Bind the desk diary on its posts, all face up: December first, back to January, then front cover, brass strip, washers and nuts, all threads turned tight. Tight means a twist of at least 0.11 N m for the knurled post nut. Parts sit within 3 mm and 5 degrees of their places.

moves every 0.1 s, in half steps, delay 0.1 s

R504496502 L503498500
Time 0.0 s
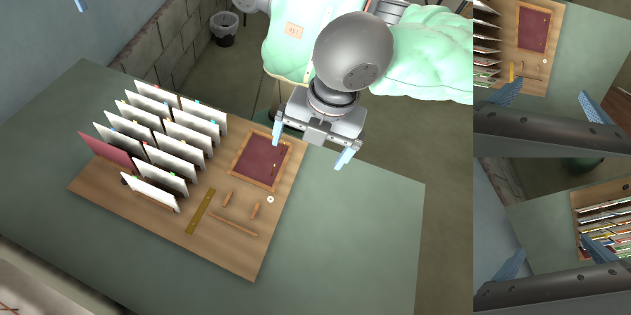C558 R396595417500600500590500456110e406556542 L533608316500600500590500456110e657574330

B496503495
B485509484
B471518469
B462524459
B459526456
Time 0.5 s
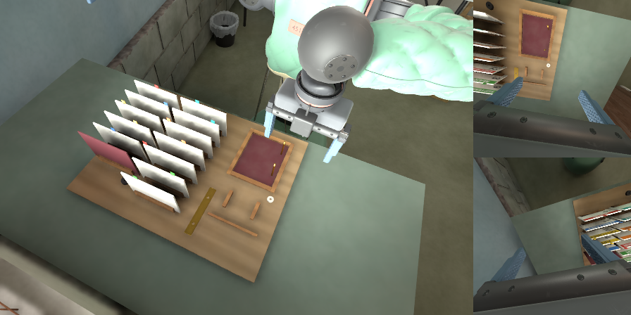C558 R399595433501600500587500450110e415556555 L529609324501600500587499450110e656574330

R503496500 L504498502 B462524459
B472517470
B485509483
hold
hold
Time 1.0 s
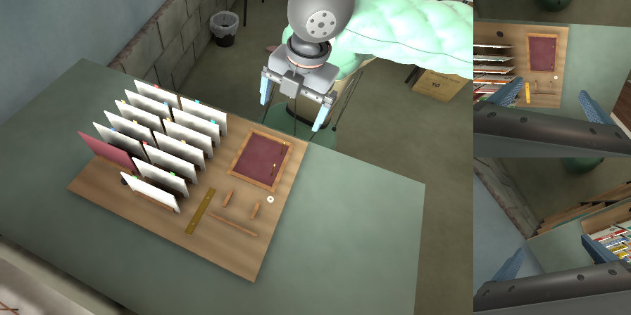C558 R408595461500600500581500442110e440556582 L526608339500600500581500442110e650574331

hold
hold
hold
hold
hold
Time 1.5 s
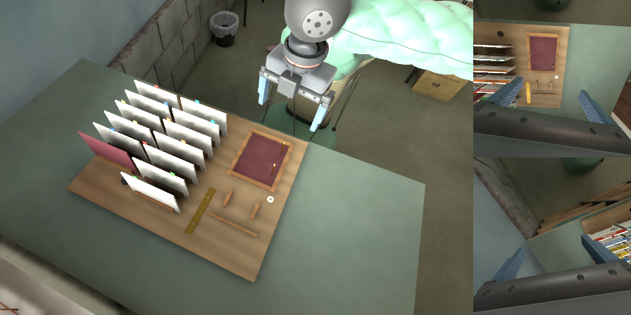C558 R409594462500600500581500441110e441556584 L527608340500600500581500441110e651574332

hold
hold
hold
R515504510503506497500 L507500504502494501500
R525516517505514494495 L507504504502486501500
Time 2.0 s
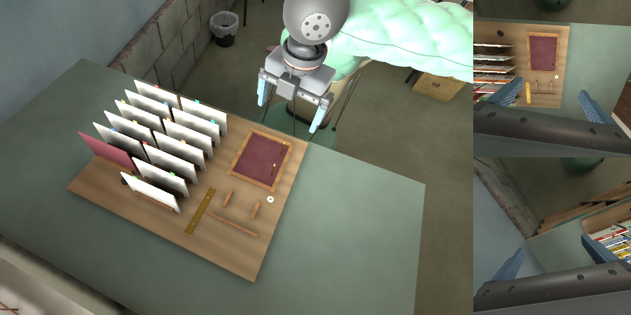C558 R409596462501600501580499440110e440556584 L527609340500600500582500443110e651574332

R537526527509526489500 L510510504503478500500
R547534541512538486490 L512512505504470501500
R556538555510548485500 L513516506506466502500
R561540561508556485495 L512516508506466502500
R557540553501554487500 L512514508504468501500e506502500
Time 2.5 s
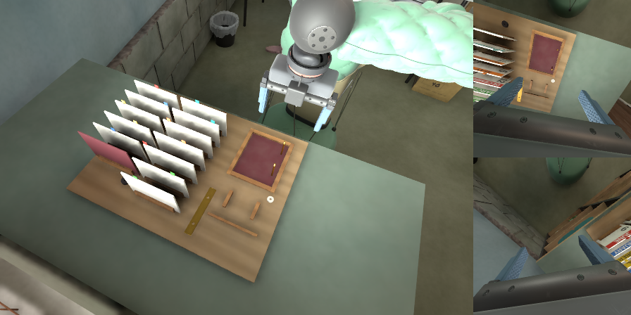C558 R420604472513599506557498418095e441560590 L529612341499600504593502464110e654575331

R544536538492544491500e500560551 L510510506504474501500
R536534526488538492496 L510508504504476501500
R535536509482532490500e494578540 L509512502504476501500
R535542488475528486500e502560537 L509512502504474501500
R532544475469524484495e516528536 L509512505504474501500
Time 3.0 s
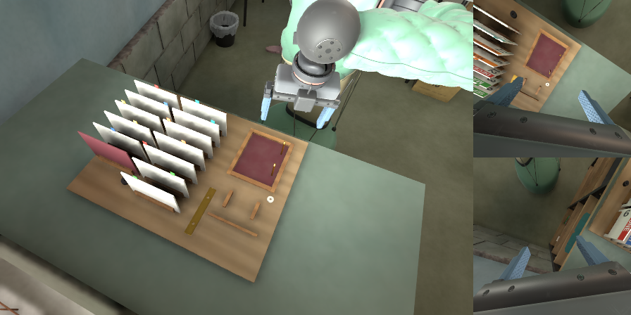C558 R431617478524596486520481404091e443583608 L531616342496600507599504491110e658576332

R535540451459518480500e504542525 L512510505504470501500
R539540425449512476495e484576515 L515514508504466501500
R538534403442506473500 L513516506506462502500
R533522393440504471495 L510518506506464502500
R531512386439504470500 L512518505506462502500
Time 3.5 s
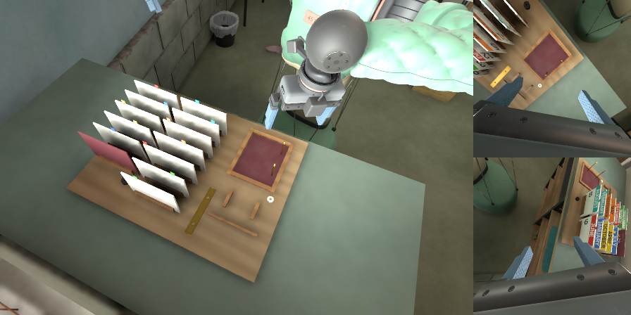C558 R439626460538576447503442419076e442595613 L533620343493599510598505519110e662577332

R527502388441504470495 L513516506506464502500e513504501
R523494387443506465500 L515514508506462502500e514502502
R513490389447510464496 L513516506506464502500e510504501
R506492388453512456500 L513518506506462502500
R503490388463512451495 L512516505507462501500
